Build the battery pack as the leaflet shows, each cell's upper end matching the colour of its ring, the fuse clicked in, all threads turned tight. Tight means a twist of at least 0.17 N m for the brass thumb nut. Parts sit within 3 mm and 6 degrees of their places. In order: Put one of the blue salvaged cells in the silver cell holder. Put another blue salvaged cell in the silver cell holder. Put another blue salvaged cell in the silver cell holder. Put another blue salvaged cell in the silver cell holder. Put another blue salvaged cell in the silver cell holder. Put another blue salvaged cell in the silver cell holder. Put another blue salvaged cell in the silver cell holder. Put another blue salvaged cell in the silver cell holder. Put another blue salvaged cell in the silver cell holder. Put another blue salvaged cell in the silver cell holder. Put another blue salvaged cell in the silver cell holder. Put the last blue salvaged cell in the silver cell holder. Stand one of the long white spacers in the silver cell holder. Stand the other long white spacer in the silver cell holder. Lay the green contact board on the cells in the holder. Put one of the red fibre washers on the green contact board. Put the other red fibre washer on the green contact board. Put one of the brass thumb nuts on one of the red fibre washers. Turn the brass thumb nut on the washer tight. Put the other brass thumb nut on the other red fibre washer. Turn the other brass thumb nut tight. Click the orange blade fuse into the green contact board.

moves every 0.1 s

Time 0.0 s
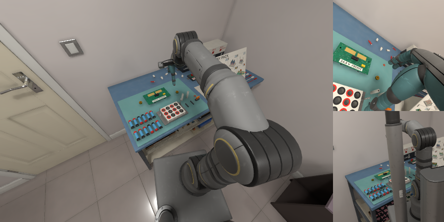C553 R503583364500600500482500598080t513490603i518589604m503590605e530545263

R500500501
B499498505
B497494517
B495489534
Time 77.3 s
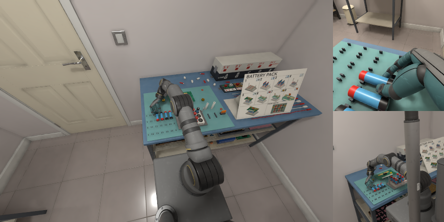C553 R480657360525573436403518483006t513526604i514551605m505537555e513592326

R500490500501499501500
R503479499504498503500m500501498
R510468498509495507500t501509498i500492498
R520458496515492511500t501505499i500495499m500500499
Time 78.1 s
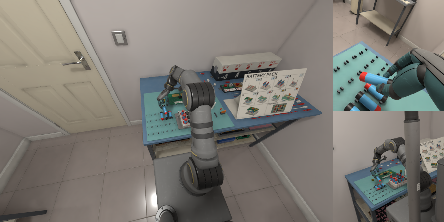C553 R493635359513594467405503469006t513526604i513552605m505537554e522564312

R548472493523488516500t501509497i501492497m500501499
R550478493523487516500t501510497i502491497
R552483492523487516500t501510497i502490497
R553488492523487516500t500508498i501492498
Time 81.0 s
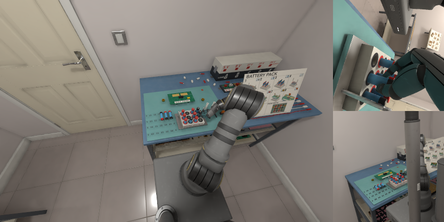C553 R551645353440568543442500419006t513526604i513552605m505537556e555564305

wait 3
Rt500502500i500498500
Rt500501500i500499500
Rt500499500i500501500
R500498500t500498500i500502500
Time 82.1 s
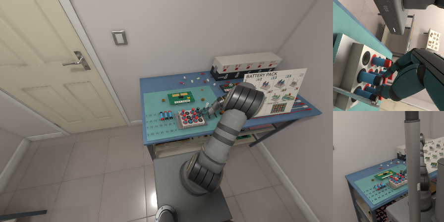C553 R550638353443572540441498419011t513523605i513556606m505537556e552561303

R463469506480512484500t500499500
R455481507478513483500i499501500m500500502
R451493508477513483500
R452501508477514483500m500500502
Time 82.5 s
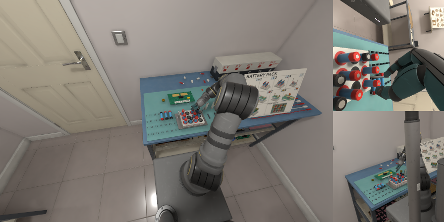C553 R536630355466591525428492431012t512522604i513557606m505537559e541554299

R453505508477514482500m500500502
R453507508477514482500
R453508509477514483500m500500502
R454508509477514483500m500500502
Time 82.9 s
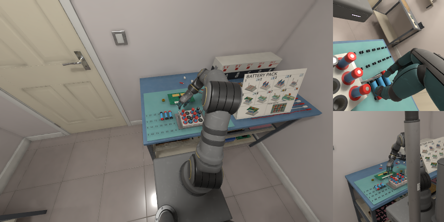C553 R519633357491600500415492448012t512522604i512557606m505537560e533556303

R455508509477514483500
R454509508478513482500
R454511508478513482500
R454514509478514482500
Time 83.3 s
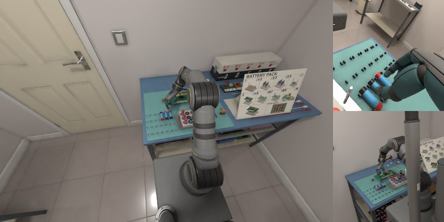C553 R502636359512595471407500464012t512522604i512557606m505537562e524564312

R458522509477514483500
R464531507478514483500
R476537505482512486500
R488536503487509489500e494541518
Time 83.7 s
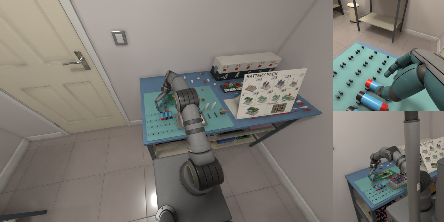C553 R488646361524578443403514479012t512522604i512557606m505537562e516582323

R496524501493505494500
R500510500497502498500
hold
hold
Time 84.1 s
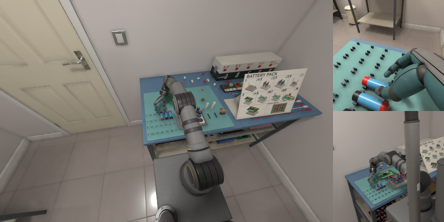C553 R487652361525573437403518482012t512522604i512557606m505537562e515588326

hold
hold
R500506500
R500512500499501500500
R500514500
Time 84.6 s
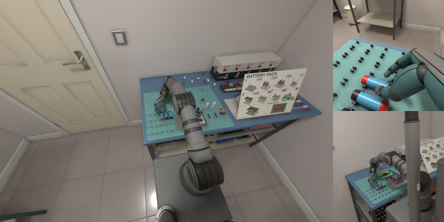C553 R487653361525573437403517482012t512522604i512557606m505537562e515589326

R500512500t500503500i500496500
R500507500t500505500i500494500
R500503500501499500500i501493500
Rt500499500i501493500
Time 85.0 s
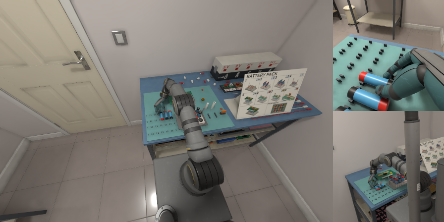C553 R487657361525573436403517483008t513524605i513552606m505537562e515591327

Rt500499500i501493500
Rt500505499i500496499
R501500500t501511497i501494497m500500499
Rt501516496i501491496m500500497
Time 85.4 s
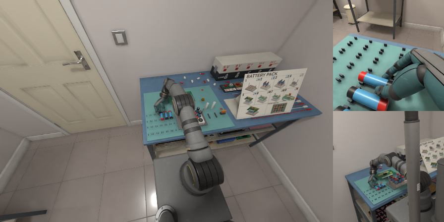C553 R487657361525573437403518482007t513523605i513550606m505537562e515591327

Ri502490496
R500499500t501513497i502489496m500500497
R500493500501500501500t501512497m500500497
R502484499502499502500
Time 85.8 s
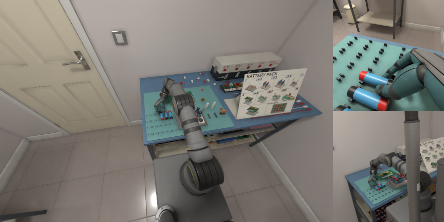C553 R487657361525573437403517482006t513525605i513550606m505537558e515591327

R508469497509497505500
R517457495516494509500m500500497
R527450491522492513500
R535450488525490515500
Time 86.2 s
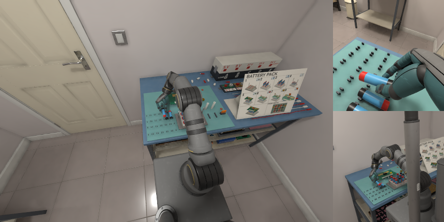C553 R492643360520586452403511479006t513525605i513550606m505537555e519573319

R541455486526489515500m500500498
R546462486526489515500
R549470485526489515500
R551477485526489515500
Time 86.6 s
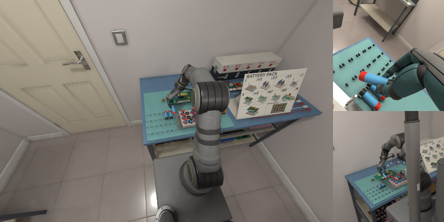C553 R508629356505599487406501467006t513525605i513550606m506537553e528555301

R553483484526489515500
R554487485527489515500
R555490485527489516500
R556492484527489516500
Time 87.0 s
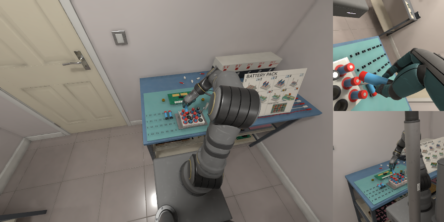C553 R527623351485596521411496454006t513525605i513550606m506537553e534548288

R558495484526489515500
R558501485526489515500
R550518488526489514500
R538535491524490513500
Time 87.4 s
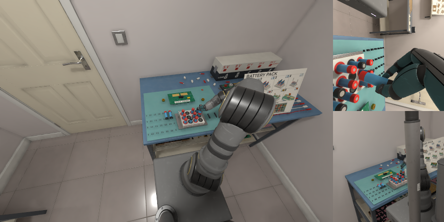C553 R547623346462579548419497441006t513525605i513550606m506537553e541549288

R521541495516493509500
R508536498509496505500e519513518
R501522499
hold
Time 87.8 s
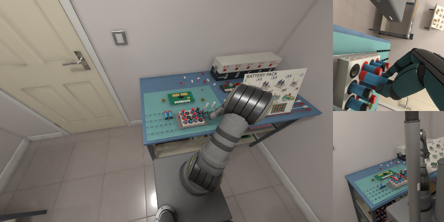C553 R552637345452566557424500435006t513525605i513550606m506537553e549555295

hold
hold
R499502499
R498504498
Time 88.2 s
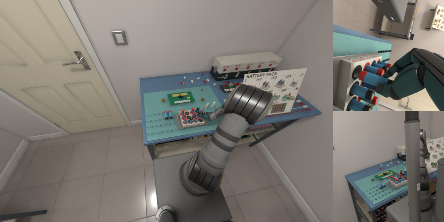C553 R552637344452567557424500435006t513525605i513550606m506537553e549555295

R499507498
R500510500
R500513500
R500514500
